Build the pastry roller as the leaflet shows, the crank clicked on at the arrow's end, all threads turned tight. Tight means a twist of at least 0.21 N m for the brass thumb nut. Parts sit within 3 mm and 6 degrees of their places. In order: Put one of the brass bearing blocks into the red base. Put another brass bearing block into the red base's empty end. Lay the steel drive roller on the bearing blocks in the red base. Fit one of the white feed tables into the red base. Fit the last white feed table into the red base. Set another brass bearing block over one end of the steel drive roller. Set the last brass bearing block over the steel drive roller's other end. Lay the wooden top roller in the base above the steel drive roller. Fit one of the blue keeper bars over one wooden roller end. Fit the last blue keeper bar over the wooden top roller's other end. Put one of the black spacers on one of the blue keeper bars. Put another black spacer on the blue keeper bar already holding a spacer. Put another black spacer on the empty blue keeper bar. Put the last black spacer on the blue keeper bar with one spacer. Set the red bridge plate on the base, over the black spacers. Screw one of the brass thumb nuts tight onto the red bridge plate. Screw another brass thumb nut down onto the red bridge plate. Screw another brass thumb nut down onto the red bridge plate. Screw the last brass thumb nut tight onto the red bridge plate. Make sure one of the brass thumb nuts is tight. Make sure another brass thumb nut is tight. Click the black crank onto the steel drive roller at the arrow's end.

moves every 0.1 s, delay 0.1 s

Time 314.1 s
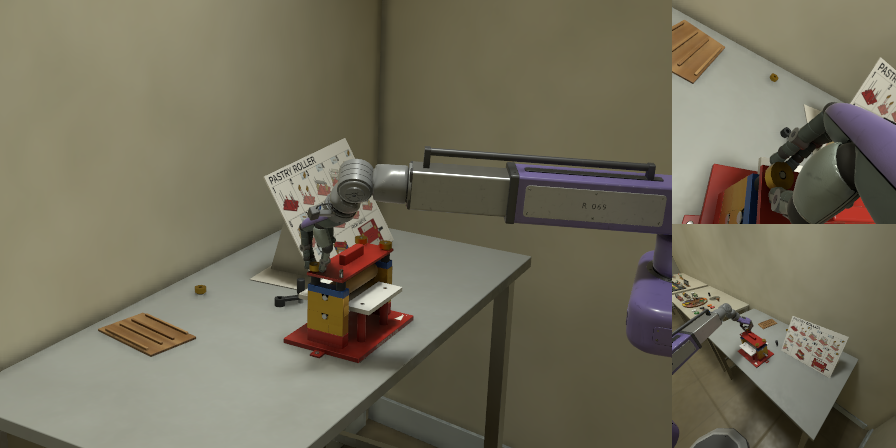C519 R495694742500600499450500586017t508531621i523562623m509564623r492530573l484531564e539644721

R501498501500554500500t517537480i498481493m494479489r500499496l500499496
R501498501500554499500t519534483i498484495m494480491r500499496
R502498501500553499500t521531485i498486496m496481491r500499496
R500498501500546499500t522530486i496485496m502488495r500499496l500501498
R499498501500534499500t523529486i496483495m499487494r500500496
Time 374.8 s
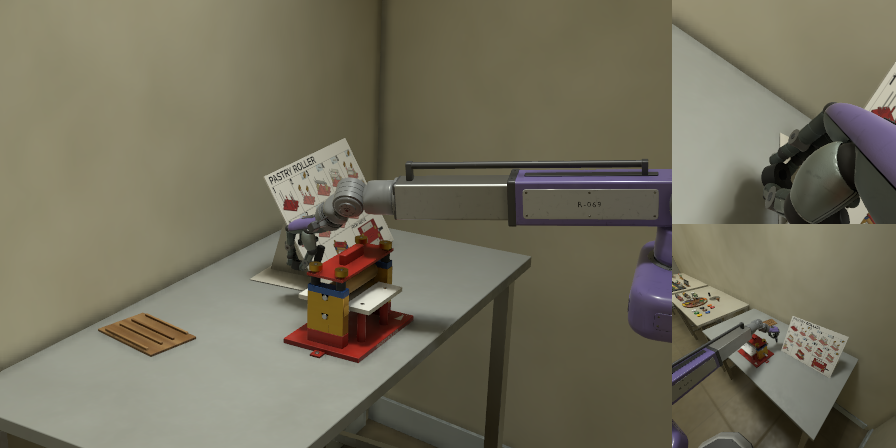C519 R485710793485598511427481566015t515531622i524562623m507560623r492528569l484530559e537665765

R526466503494491516500r500500496
R526469503493491516500l500501499
R525472503493491515500
R526474504492491515500
R525477504491491515500r500501497
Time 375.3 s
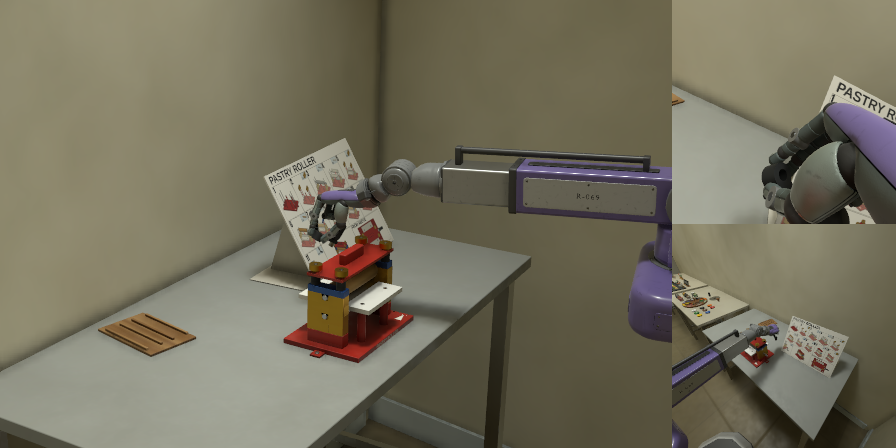C519 R497694794458591496424467557014t515531622i524562623m506560623r492528566l484531557e562657773

R525480504489491514500
R524483504489491513500
R524487503488491513500
R524491503488490513500
R524496503487490512500
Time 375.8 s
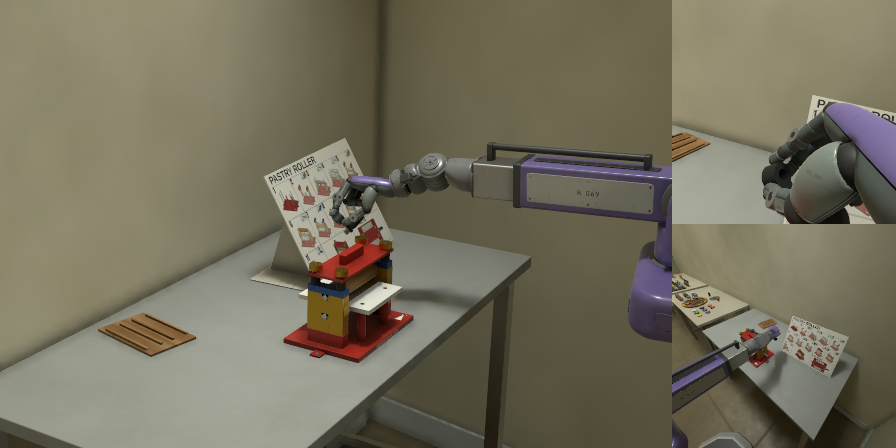C519 R509685795440575473425459552014t515531622i524562623m506560623r492529564l484531556e581658783

R523499504486491511500
R523505504486491510500
R523511504485490510500
R522518503485490509500
R522524503484490508500
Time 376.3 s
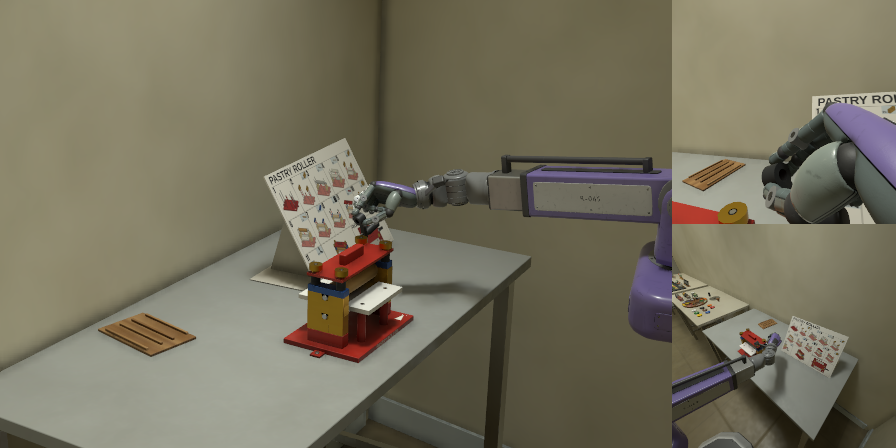C519 R520687796434553447425457550014t515531622i524562623m506560623r492529564l484531556e593668795

R522532503484491506500
R522542504484491505500
R521548503485491504500
R518550502486492503500
R515545501489493502500
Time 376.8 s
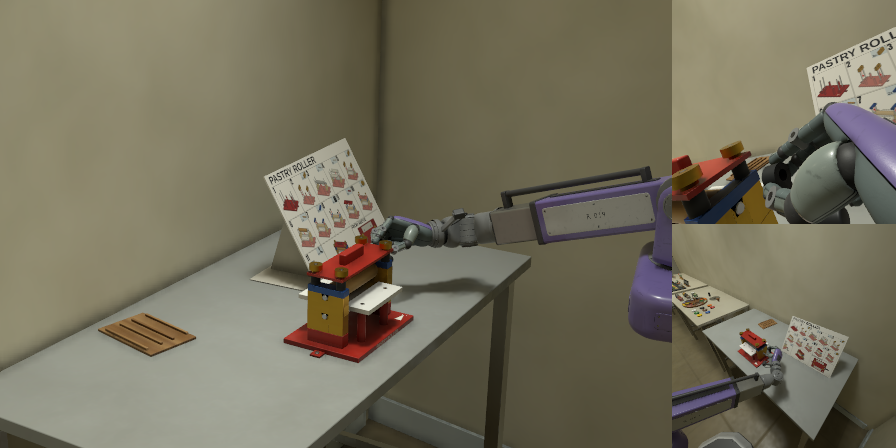C519 R531706797440529426422462549014t515531622i524562623m506560623r492529564l483531556e599693805

R511537501492495501500
R507525501495496500500
R503512500t502519493m500490496
Rt501514495i498493498m500492497
hold
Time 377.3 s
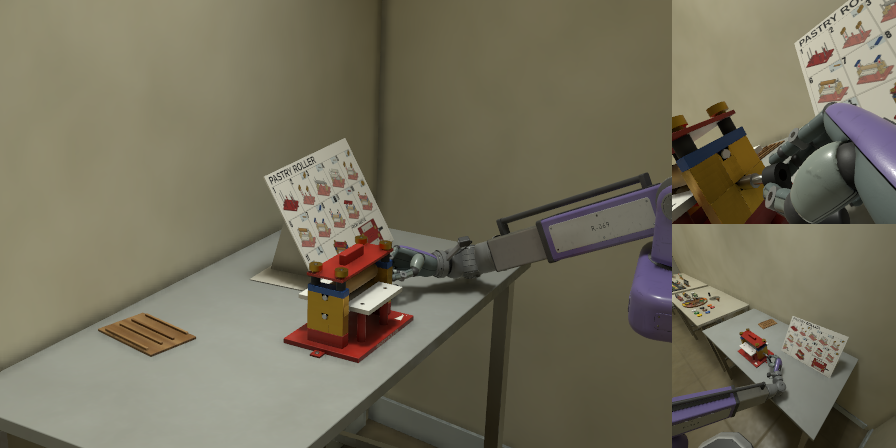C519 R535720797444519419419466548014t515531622i524562623m506560623r492529564l483531556e600711809

hold
hold
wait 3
R498499496500501499500t502519493i498490498m499489495
R495499493501501497500t502520492i498489497
R494499491
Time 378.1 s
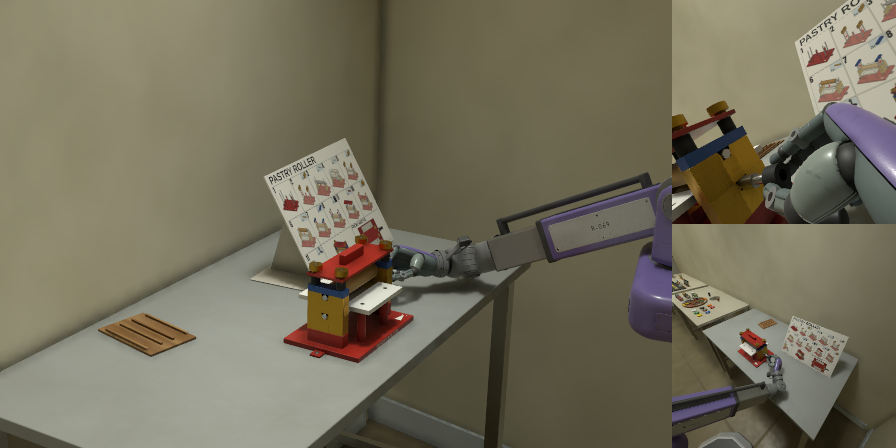C519 R535719796444520419419466548015t515531622i524562623m506560623r492529564l483531556e600711809

R495499491500501499500
R495499490
R495499490
R495500491
R495499491
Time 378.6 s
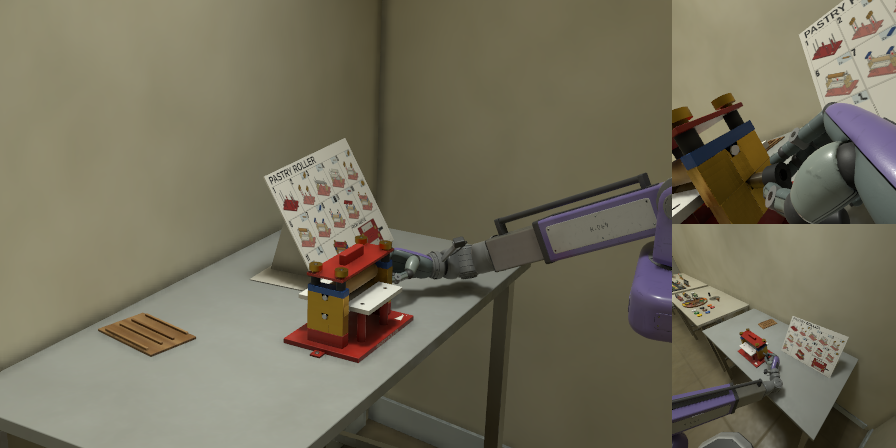C519 R532719791444521420419468549014t516531621i523562623m505560623r492529564l483531556e598709804

R495499490t501520492
R494499489t502523491i498488497m500488494
Rt503526489i498487496m500487493
Rt504529487i498486496m500486493
R497500494
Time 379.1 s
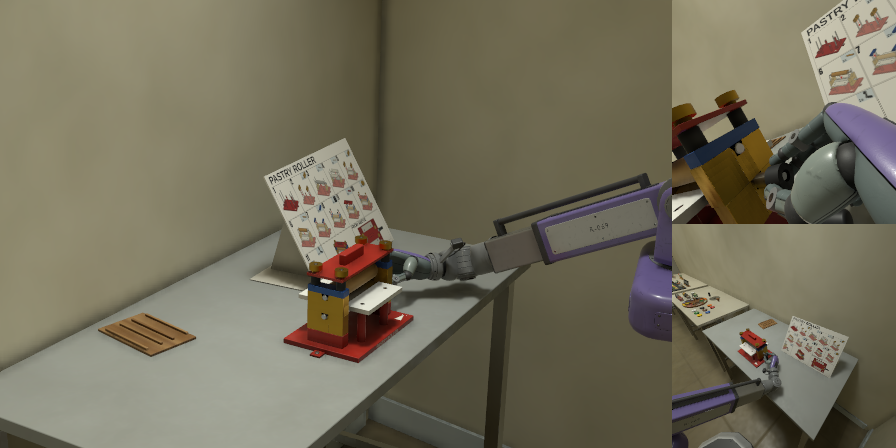C519 R531719790443521420419468549013t514531621i523560622m505558622r492529564l483531556e597709802

R499500497
R500500499
R501500501
R501500501
hold
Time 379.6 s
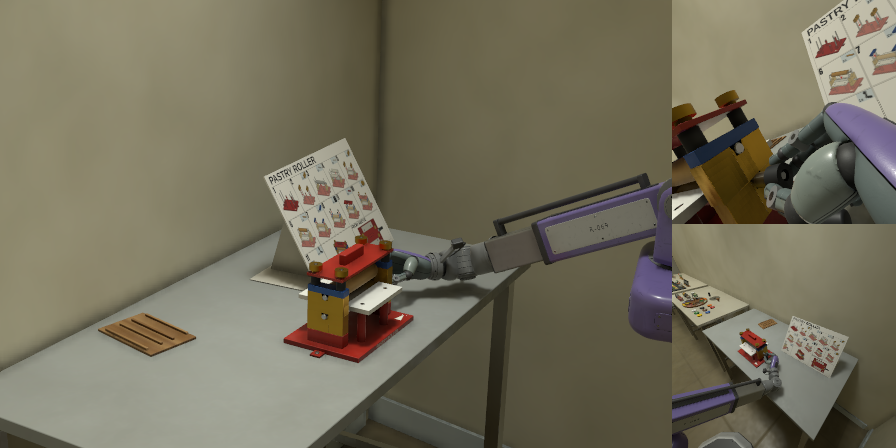C519 R531719790444521420419468549013t515531621i524561623m505559622r492529564l483531556e597709803

hold
R502499502501500501500
R503499504501500502500
R503499504501500502500
Rt502521492i498490497m501489495
Rt502523491i498489497m501488495
